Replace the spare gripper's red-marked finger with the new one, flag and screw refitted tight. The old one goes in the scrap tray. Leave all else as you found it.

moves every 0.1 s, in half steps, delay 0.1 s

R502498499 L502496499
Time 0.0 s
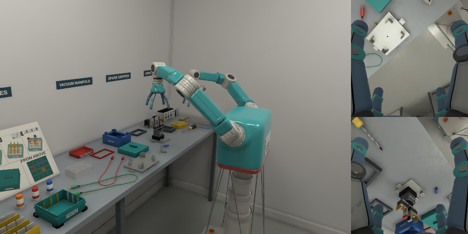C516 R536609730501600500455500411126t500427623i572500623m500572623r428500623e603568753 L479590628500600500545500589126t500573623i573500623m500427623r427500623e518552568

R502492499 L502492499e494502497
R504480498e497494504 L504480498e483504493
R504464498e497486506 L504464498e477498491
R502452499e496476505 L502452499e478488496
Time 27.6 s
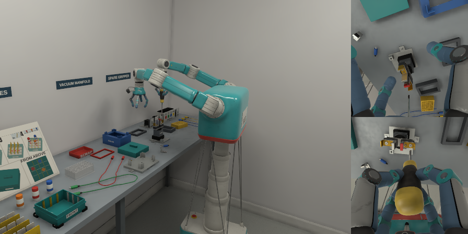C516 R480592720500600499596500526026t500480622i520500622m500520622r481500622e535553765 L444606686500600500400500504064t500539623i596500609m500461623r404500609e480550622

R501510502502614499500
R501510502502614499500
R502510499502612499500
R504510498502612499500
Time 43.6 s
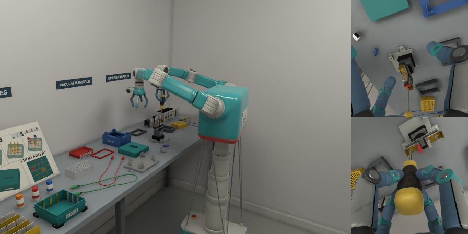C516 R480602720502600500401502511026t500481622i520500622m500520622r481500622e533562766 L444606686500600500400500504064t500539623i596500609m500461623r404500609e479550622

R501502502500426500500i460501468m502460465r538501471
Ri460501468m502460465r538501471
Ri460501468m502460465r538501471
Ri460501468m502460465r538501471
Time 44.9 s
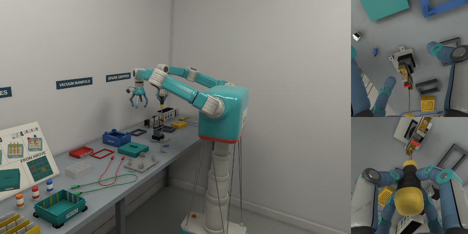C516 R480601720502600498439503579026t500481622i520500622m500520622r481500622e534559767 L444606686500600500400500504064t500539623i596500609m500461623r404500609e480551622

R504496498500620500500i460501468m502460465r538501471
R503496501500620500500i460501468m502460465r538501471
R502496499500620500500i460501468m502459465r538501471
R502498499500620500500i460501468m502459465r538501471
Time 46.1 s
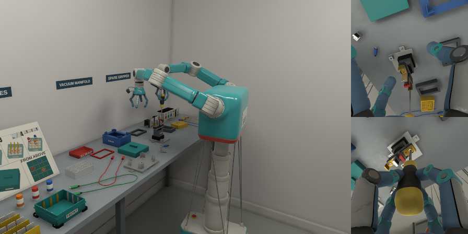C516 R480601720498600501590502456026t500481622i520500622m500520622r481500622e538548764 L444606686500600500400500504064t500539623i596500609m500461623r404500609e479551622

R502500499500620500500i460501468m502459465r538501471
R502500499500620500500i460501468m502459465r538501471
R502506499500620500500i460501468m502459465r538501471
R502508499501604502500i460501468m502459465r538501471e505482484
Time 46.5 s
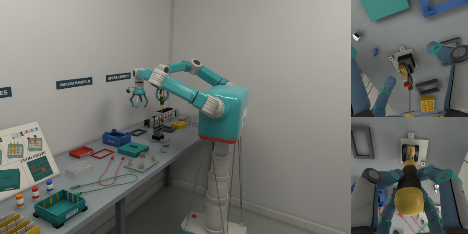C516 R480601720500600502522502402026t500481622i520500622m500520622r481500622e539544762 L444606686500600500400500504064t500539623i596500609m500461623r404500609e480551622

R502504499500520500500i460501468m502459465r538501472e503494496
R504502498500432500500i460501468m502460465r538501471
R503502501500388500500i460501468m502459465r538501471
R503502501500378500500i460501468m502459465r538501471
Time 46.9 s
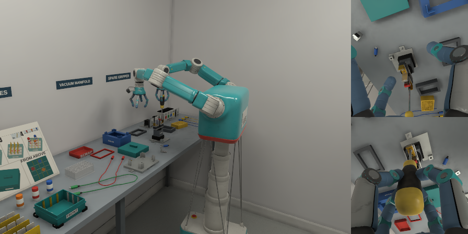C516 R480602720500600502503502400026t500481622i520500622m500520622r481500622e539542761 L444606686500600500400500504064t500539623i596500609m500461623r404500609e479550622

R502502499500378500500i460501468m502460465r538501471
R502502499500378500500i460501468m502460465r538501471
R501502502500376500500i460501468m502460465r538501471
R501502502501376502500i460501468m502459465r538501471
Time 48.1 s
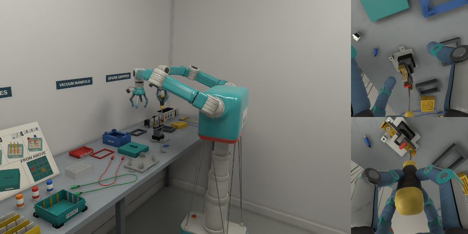C516 R480603720499600498541502591026t500481622i520500622m500520622r481500622e535557768 L444606686500600500400500504064t500539623i596500609m500461623r404500609e479550622

R502498499500380500500i460501468m502460465r538501471
R502496499501380502500i460501468m502460465r538501471
R502496499501380502500i460501468m502460465r538501471
R502496499500380500500i460501468m502460466r538501472
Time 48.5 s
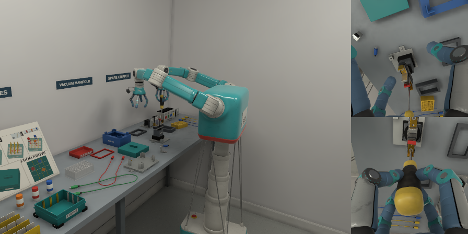C516 R480603720502600498455502589026t500481622i520500622m500520622r481500622e534560767 L444606686500600500400500504064t500539623i596500609m500461623r404500609e480550622

R502496499500380500500i460501468m502460465r538501471
R502496499500380500500i460501468m502460465r538501471
R502496499500380500500i460501468m502460465r538501471
R502496499500388500500i460501468m502460465r538501471
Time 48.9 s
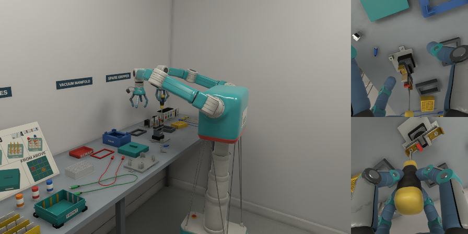C516 R480603720503600500402503521026t500481622i520500622m500520622r481500622e533562766 L444606686500600500400500504064t500539623i596500609m500461623r404500609e480550622

R504498498500430500500i460501468m502460465r538501471
R504498498500474500500i460501468m502460465r538501471
Ri460501468m502460465r538501471
Ri460501468m502460466r538501472
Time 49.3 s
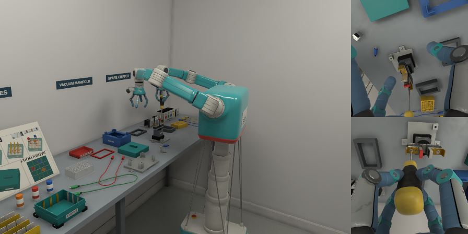C516 R480603720502600501405502468026t500481622i520500622m500520622r481500622e532564766 L444606686500600500400500504064t500539623i596500609m500461623r404500609e480550622

R503496501500510500500i460501468m502460466r538501472
R503492501500550500500i460501468m502460465r538501471
R502488499500594500500i460501468m502460465r538501471
R502490499500614500500i460501468m502460465r538501471
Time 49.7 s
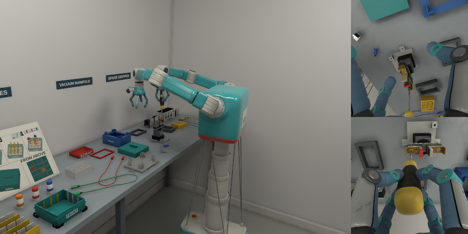C516 R480602720502600500402502483026t500481622i520500622m500520622r481500622e533563766 L444606686500600500400500504064t500539623i596500609m500461623r404500609e480550622

R504494498500620500500i460501468m502460465r538501471e505482502
R502496499499620498500i460501468m502460465r538501471
R503496501500620500500i460501468m502460465r538501471
R502496499500620500500i460501468m502460465r538501471
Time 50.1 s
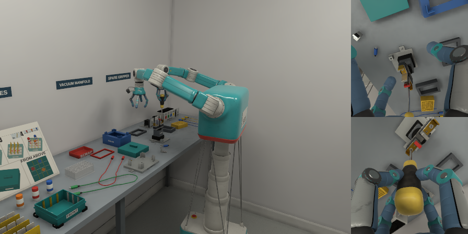C516 R480601720503600499423503564026t500481622i520500622m500520622r481500622e534560766 L444606686500600500400500504064t500539623i596500609m500461623r404500609e480550622

R504496498500620500500i460501468m502460465r538501471
R502496499500620500500i460501468m502460465r538501471
R502496499500620500500i460501468m502460465r538501471
R502496499498620501500i460501468m502460465r538501471
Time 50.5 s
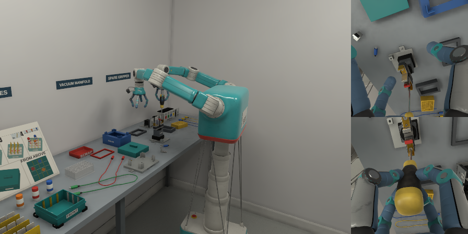C516 R480601720501600498502502600026t500481622i520500622m500520622r481500622e535557767 L444606686500600500400500504064t500539623i596500609m500461623r404500609e479550622

R502498499500620500500i460501468m502460465r538501471
R504496498500620500500i460501468m502460465r538501471e509474495
R504496498500620500500i460501468m502460465r538501471
R502496499500620500500i460501468m502460465r538501471
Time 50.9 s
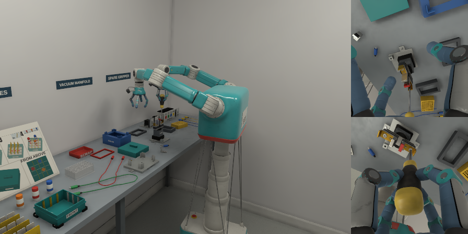C516 R480602720499600498579502561026t500481622i520500622m500520622r481500622e536553767 L444606686500600500400500504064t500539623i596500609m500461623r404500609e479550622

R502496499500620500500i460501468m502460465r538501471
R502496499500620500500t501531478i460501468m502460465r538501471
R502496499500620500500i460501468m502460465r538501471
R502498499500620500500i460501468m502460465r538501471
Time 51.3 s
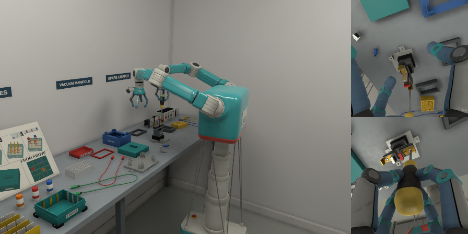C516 R480601720498600500597502477026t500481622i520500622m500520622r481500622e538549765 L444606686500600500400500504064t500539623i596500609m500461623r404500609e480551622

R502498499500620500500i460501468m502460465r538501471
R502498499500620500500i460501468m502460465r538501471
R502500499500620500500i460501468m502460465r538501471
R502506499500620500500i460501468m502460465r538501471
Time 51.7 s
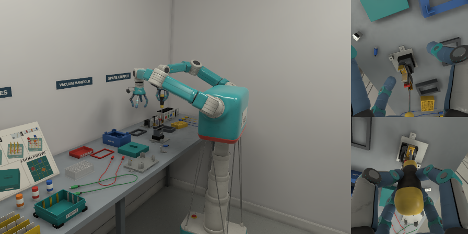C516 R480602720499600502543502410026t500481622i520500622m500520622r481500622e539545762 L444606686500600500400500504064t500539623i596500609m500461623r404500609e480551622

R504508498500604500500i460501468m502460466r538501471
R504510498500520500500i460501468m502460466r538501471e501496497
R503510501500432500500i460501468m502460466r538501471e497510508
R501510502502388499500i460501468m502460466r538501471
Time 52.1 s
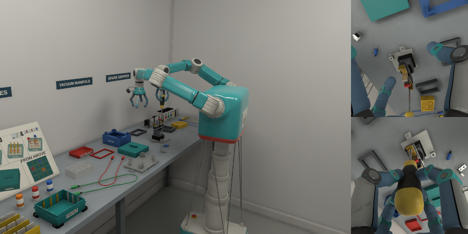C516 R480602720500600502485502401026t500481622i520500622m500520622r481500622e539542760 L444606686500600500400500504064t500539623i596500609m500461623r404500609e479550622

R503508501502378499500i460501468m502460466r538501471
R503508501501376497500i460501468m502460466r538501471
R503508501501376497500i460501468m502460466r538501471
R501508502500378500500i460501468m502460466r538501471
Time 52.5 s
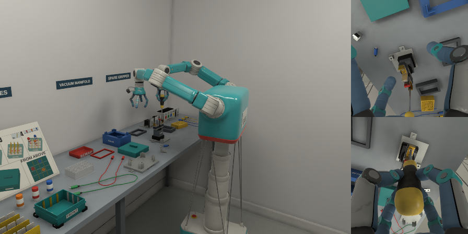C516 R480602720498600502564503423026t500481622i520500622m500520622r481500622e538546763 L444606686500600500400500504064t500539623i596500609m500461623r404500609e480551622

R501508502500378500500i460501468m502460466r538501471
R503508501502376499500i460501468m502460466r538501471
R503508501502376499500i460501468m502460466r538501471
R503508501502378499500i460501468m502460466r538501471
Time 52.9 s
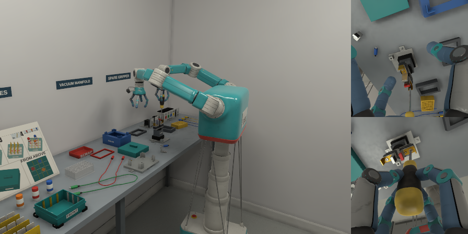C516 R480602720497600499600503502026t500481622i520500622m500520622r481500622e537551766 L444606686500600500400500504064t500539623i596500609m500461623r404500609e480551622

R503508501502378499500i460501468m502460466r538501471
R503508501502376499500i460501468m502460466r538501471
R501508502502376499500i460501468m502460466r538501471
R501508502501378497500i460501468m502460466r538501471
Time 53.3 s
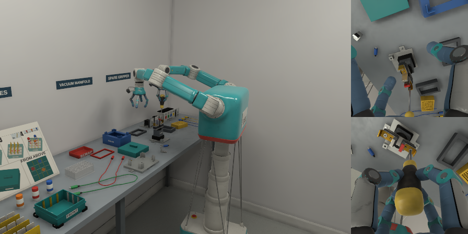C516 R481602720498600498561503579026t500481622i520500622m500520622r481500622e536555767 L444606686500600500400500504064t500539623i596500609m500461623r404500609e480551622

R501508502501378497500i460501468m502460466r538501471e493518499
R501508502500376500500i460501468m502460466r538501471e493516499
R503508501500376500500i460501468m502460466r538501471e493518499
R503508501502378499500i460501468m502460466r538501471
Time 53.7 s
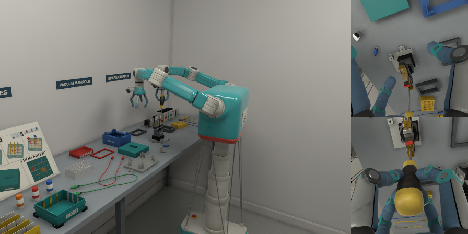C516 R480602720501600497477503597026t500481622i520500622m500520622r481500622e535558767 L444606686500600500400500504064t500539623i596500609m500461623r404500609e480550622

R500508500502378499500i460501468m502460466r538501471
R500508500502376499500i460501468m502460466r538501471
R501508502502376499500i460501468m502460466r538501471
R501508502500378500500i460501468m502460466r538501471
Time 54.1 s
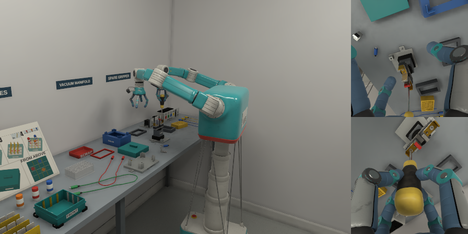C516 R480602720502600499410502543026t500481622i520500622m500520622r481500622e533561766 L444606686500600500400500504064t500539623i596500609m500461623r404500609e479551622

R501508502500386500500i460501468m502460466r538501471
R502508499500426500500i460501468m502460466r538501471
R502508499i460501468m502460466r538501471
R501508502502492499500i460501468m502460466r538501471
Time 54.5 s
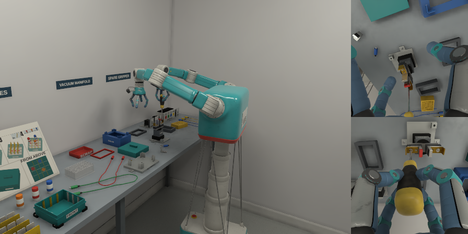C516 R480602720502600500404502470026t500481622i520500622m500520622r481500622e533563766 L444606686500600500400500504064t500539623i596500609m500461623r404500609e480551622

R501508502i460501468m502460466r538501471
Ri460501468m502460466r538501471
R502508499500508500500i460501468m502460466r538501471
R502498499500548500500i460501468m502460466r538501471
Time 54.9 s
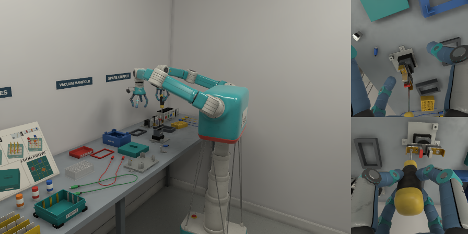C516 R480602720502600501405502468026t500481622i520500622m500520622r481500622e532563766 L444606686500600500400500504064t500539623i596500609m500461623r404500609e480551622

R501488502500592500500i460501468m502460466r538501471
R501488502500616500500i460501468m502459465r538501471
R502490499500620500500i460501468m502459465r538501471
R504494498500620500500i460501468m502460466r538501471
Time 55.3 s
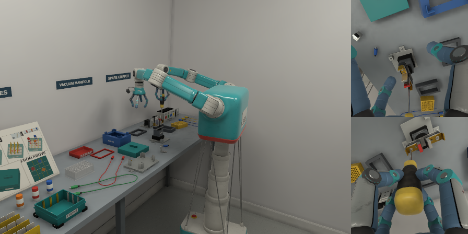C516 R480601720503600500403503525026t500481622i520500622m500520622r481500622e533561766 L444606686500600500400500504064t500539623i596500609m500461623r404500609e480551622

R503496501500620500500i460501468m502460466r538501471e510480506
R503496501498620501500i460501468m502460465r538501471
R504496498498620501500i460501468m502459465r538501471
R504498498500620500500i460501468m502460465r538501471
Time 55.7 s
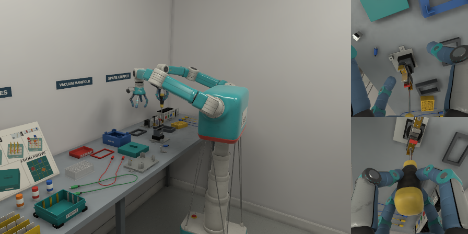C516 R480600720501600498458503591026t500481622i520500622m500520622r481500622e535558767 L444606686500600500400500504064t500539623i596500609m500461623r404500609e480550622

R502496499500620500500i460501468m502460466r538501471
R502496499500620500500i460501468m502460466r538501471
R502496499500620500500i460501468m502460465r538501471
R502498499500620500500i460501468m502459465r538501471
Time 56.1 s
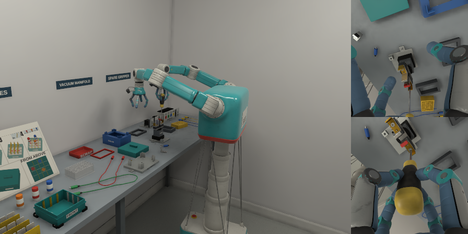C516 R480600720499600498545502589026t500481622i520500622m500520622r481500622e536554767 L444606686500600500400500504064t500539623i596500609m500461623r404500609e480550622

R502496499500620500500i460501468m502460465r538501471
R502496499500620500500i460501468m502460466r538501471
R502496499500620500500i460501468m502460466r538501471
R504496498500620500500i460501468m502460465r538501471
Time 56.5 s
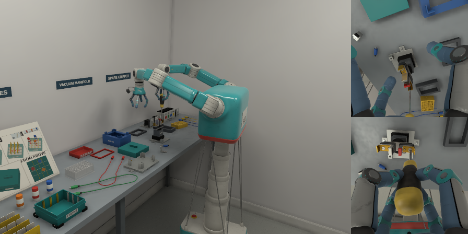C516 R480600720498600499598502521026t500481622i520500622m500520622r481500622e537551766 L444606686500600500400500504064t500539623i596500609m500461623r404500609e480550622

R502496499500620500500i460501468m502459465r538501471e507476487
R502498499498620501500i460501468m502460465r538501471
R502496499500620500500i460501468m502460466r538501471
R502496499500620500500i460501468m502460466r538501471
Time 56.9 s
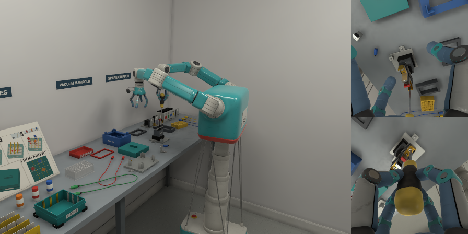C516 R480601720498600501578502437026t500481622i520500622m500520622r481500622e538546764 L444606686500600500400500504064t500539623i596500609m500461623r404500609e480550622

R502496499500620500500i460501468m502460465r538501471
R504498498500620500500i460501468m502459465r538501471
R504498498500612500500i460501468m502460465r538501471
R502496499500570500500i460501468m502460466r538501471
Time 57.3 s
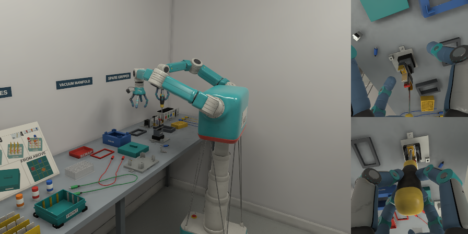C516 R480601720500600502499502400026t500481622i520500622m500520622r481500622e539542760 L444606686500600500400500504064t500539623i596500609m500461623r404500609e479550622

R502496499500526500500i460501468m502460466r538501471
Ri460501468m502460465r538501471
Ri460501468m502459465r538501471
Ri460501468m502460465r538501471
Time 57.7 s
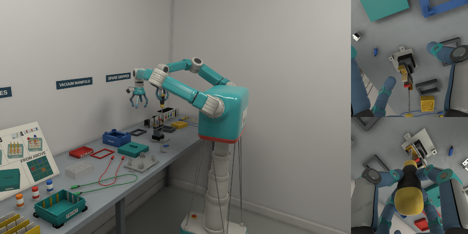C516 R480601720501600502468502405026t500481622i520500622m500520622r481500622e540541759 L444606686500600500400500504064t500539623i596500609m500461623r404500609e479550622

R502498499i460501468m502460466r538501471
R503502501i460501468m502460466r538501471e504494498
R503506501499500503500i460501468m502460465r538501471e503496501
R504506498i460501468m502460465r538501471
R504506498500500500500i460501468m502460466r538501471
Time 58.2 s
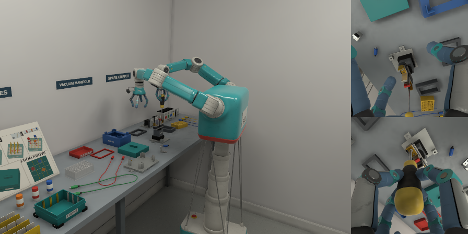C516 R480602720500600502468502405026t500481622i520500622m500520622r481500622e540540759 L444606686500600500400500504064t500539623i596500609m500461623r404500609e479550622

R502508499502492499500i460501468m502460466r538501471
R502508499502450499500i460501468m502460466r538501471
R503508501500406500500i460501468m502460466r538501471
R501508502499384498500i460501468m502460466r538501471
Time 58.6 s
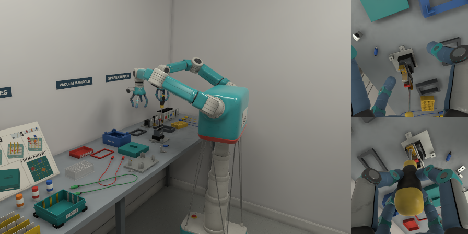C516 R481602720499600502492502400026t500481622i520500622m500520622r481500622e540541760 L444606686500600500400500504064t500539623i596500609m500461623r404500609e480551622

R501508502502378499500i460501468m502460466r538501471
R502508499502378499500i460501468m503460466r538501471
R502508499502378499500i460501468m503460466r538501471
R503508501502378499500i460501468m503460466r538501471
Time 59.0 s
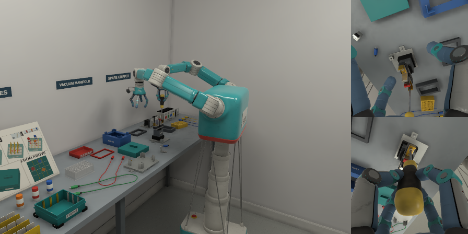C516 R480602720497600501572502431026t500481622i520500622m500520622r481500622e539545764 L444606686500600500400500504064t500539623i596500609m500461623r404500609e480551622

R503508501500378500500i460501468m503460466r538501471
R503508501501378497500i460501468m503460466r538501471
R501508502502378499500i460501468m503460466r538501471
R500508500502378499500i460501468m503460466r538501471
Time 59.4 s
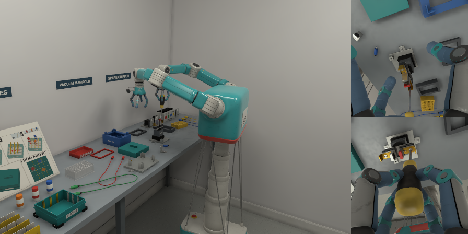C516 R480602720498600499599502513026t500481622i520500622m500520622r481500622e537551766 L444606686500600500400500504064t500539623i596500609m500461623r404500609e480551622

R503508501502380499500i460501468m503460466r538501471
R503508501502380499500i460501468m503460466r538501471e495516503
R503508501502378499500i460501468m503460466r538501471
R501508502502378499500i460501468m503460466r538501471
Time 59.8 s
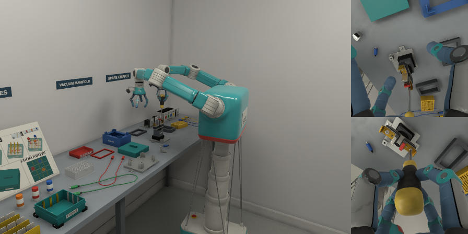C516 R480602720499600498552502585026t500481622i520500622m500520622r481500622e536554767 L444606686500600500400500504064t500539623i596500609m500461623r404500609e480551622

R501508502501378497500i460501468m503460466r538501471
R502508499501378497500i460501468m503460466r538501471
R502508499502378499500i460501468m503460466r538501471
R503508501502378499500i460501468m503460466r538501471
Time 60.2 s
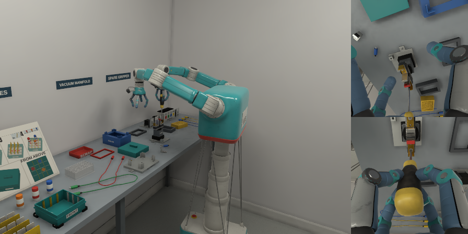C516 R480602720502600498466502594026t500481622i520500622m500520622r481500622e534558767 L444606686500600500400500504064t500539623i596500609m500461623r404500609e480551622

R501508502502378499500i460501468m503460466r538501471
R500508500500378500500i460501468m503460466r538501471
R502508499500378500500i460501468m503460466r538501471
R502508499502378499500i460501468m503460466r538501471
